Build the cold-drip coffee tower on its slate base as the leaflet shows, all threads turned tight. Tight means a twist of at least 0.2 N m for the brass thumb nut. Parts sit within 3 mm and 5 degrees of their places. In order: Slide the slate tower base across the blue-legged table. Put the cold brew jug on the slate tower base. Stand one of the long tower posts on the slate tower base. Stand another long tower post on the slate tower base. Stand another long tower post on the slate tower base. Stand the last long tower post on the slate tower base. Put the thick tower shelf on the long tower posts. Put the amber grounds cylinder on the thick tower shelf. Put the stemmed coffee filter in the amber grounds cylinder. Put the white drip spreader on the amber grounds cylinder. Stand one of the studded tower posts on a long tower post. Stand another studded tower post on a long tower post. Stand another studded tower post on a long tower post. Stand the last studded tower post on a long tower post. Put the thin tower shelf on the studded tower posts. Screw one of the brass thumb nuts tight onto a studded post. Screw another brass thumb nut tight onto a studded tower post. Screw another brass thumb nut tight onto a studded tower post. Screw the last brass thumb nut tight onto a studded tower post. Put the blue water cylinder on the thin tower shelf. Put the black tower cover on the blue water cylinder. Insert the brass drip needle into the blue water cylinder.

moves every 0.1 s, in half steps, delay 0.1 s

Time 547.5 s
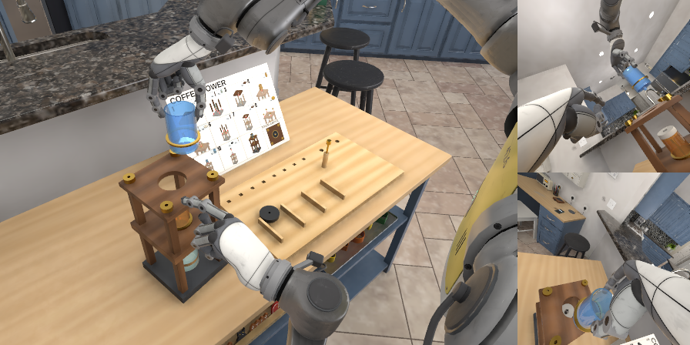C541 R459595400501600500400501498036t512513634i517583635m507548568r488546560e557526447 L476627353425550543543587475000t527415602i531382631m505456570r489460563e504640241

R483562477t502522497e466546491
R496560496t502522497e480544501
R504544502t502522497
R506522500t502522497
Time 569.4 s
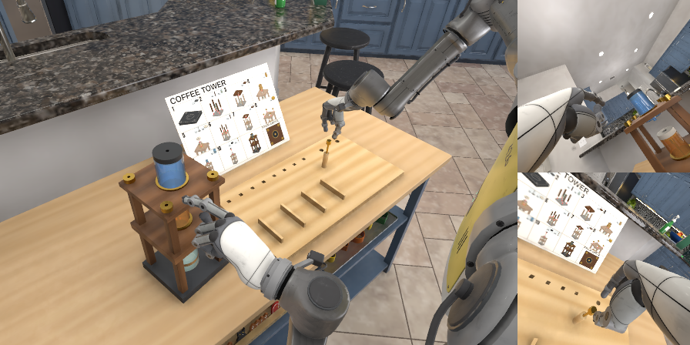C541 R560670498500600500454500589016t515528634i516573635m507547580r489543571e638560473 L476627354425550544543587475000t527415602i531382631m505456570r489460563e504640241

hold
hold
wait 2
R498496496
hold
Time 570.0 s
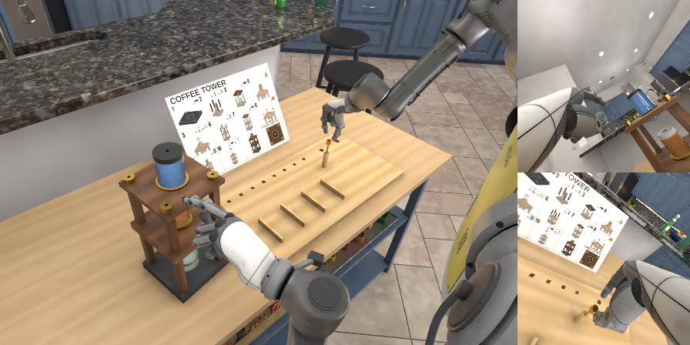C541 R560670498500600500454500589016t515528634i516573635m507547580r489543571e638560473 L476627353425550544543587475000t527415602i531382631m505456570r489460563e504640241

hold
R500498496
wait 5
R502512498
R502528498t500502500i500498500
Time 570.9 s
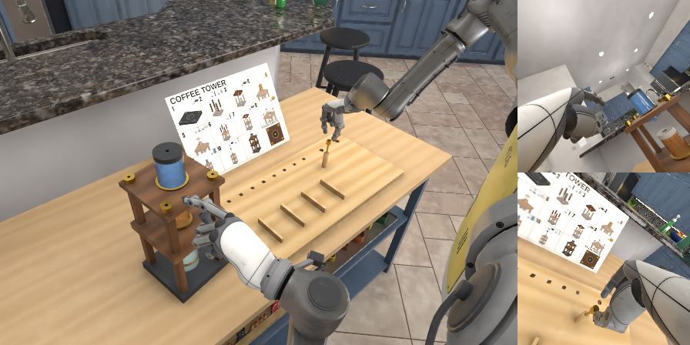C541 R560670498500600500454500589016t515528634i516573635m507547580r489543571e638561474 L476627353425550544543587475000t527415602i531382631m505456570r489460563e504640241

R504532498t501505500i500495500
R502524498i500495500
R502512498t500504500i500495500
Rt501504500i501494500
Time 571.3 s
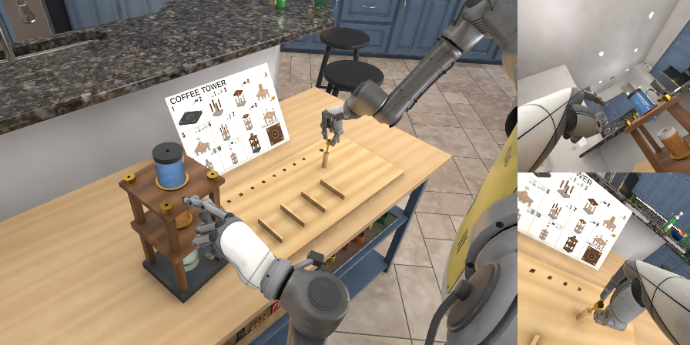C541 R560676498500600500454500589009t516532634i516568636m507547580r489543571e636565474 L476627354425550544543587475000t527415602i531382631m505456570r489460563e504640241

Ri501494500
Rt501504500i501494500
Rt500501499i500498499
Rt501506498i501494497m500500498r500500499
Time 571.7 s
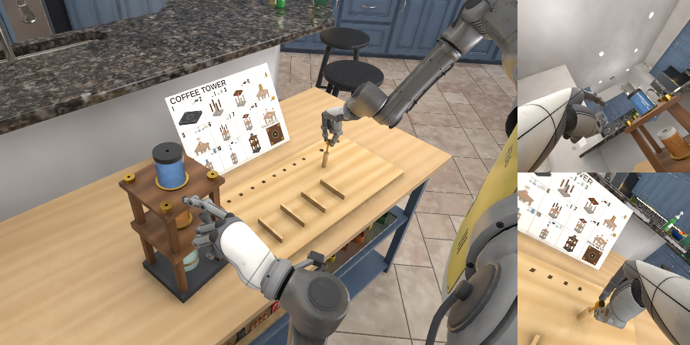C541 R560676498500600500454500589004t516535635i517563636m507547580r489543571e637565474 L476627353425550544543587475000t527415602i531382631m505456570r489460563e504640241

Rt501511497i502489496m500500496r500500497
Rt501513496i502488496r500500497
R500494496t501512496m500500497r500500497
R500474496t501512496m500500497r500500497
